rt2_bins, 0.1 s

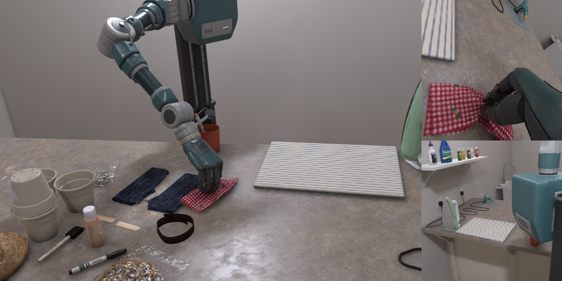R 631 -339 946, 1 0 -100, 98 19 1, 0, tips 15 36 125, 22 51 126, 4 51 127, -13 47 122, -28 49 110. Camera 1572 -815 1558, -81 42 -41, 49 86 -10

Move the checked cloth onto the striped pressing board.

0 128 128 129 128 128 128 255 128 128 128 128 128 128 128 128 128 128 128 128 128 128 128
